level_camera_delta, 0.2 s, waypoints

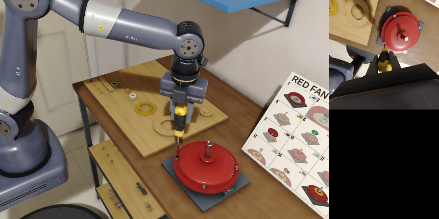R 61 501 607, 0 100 1, 95 0 -32, 31. Base. Camera 715, 2 62 79, 100 -3 0

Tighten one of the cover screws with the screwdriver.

R502502498500557500490 B500500500
